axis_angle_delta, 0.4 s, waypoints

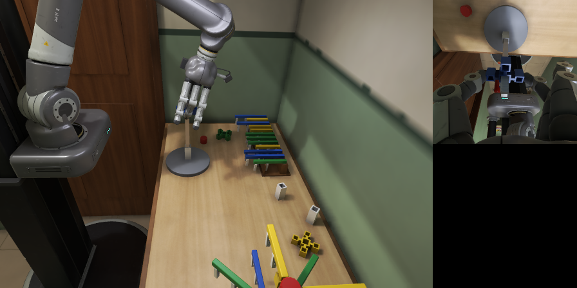R 439 107 254, -33 0 -94, 1 -100 0, 68, tips 0 -47 176, 30 103 174, 0 44 178, -30 106 172. Base. Camera 473 -698 675, 7 81 -58, 100 -6 4

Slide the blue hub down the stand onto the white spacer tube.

position: 0.2 0.0 -8.3; rotation: 0.01 1.00 -0.02 12.8; gripper: 5.3; thumb: 0.0 1.0 -0.1; index: 0.0 0.6 -0.4; middle: 0.0 -1.6 -0.2; ring: 0.0 0.3 -0.2
